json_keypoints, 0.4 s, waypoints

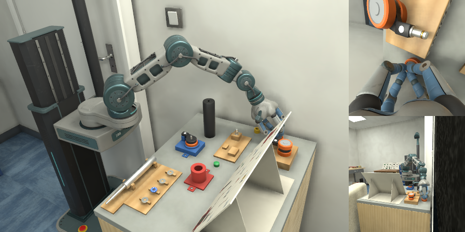R 750 292 39, 53 9 -84, -71 60 -38, 6, tips 0 -13 158, 12 0 157, 0 12 157, -13 0 158. Base. Camera 916 -740 744, -46 72 -52, 87 49 -9
{"arm": {"points": [686.2, 281.3, 140.6, 759.1, 284.3, 44.5, 740.4, 300.1, 34.5], "thumb": [0.0, -13.1, 157.7], "index": [12.4, 0.0, 156.9], "middle": [0.0, 12.4, 157.0], "ring": [-13.3, 0.0, 157.7]}, "base": [0.0, 0.0, 0.000]}

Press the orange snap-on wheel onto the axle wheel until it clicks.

{"arm": {"points": [649.7, 274.8, 139.0, 722.9, 276.9, 42.8, 702.4, 294.2, 31.9], "thumb": [0.0, -12.0, 157.0], "index": [15.4, 0.0, 159.0], "middle": [0.0, 15.4, 159.0], "ring": [-13.0, 0.0, 157.8]}, "base": [0.2, 0.0, 0.000]}
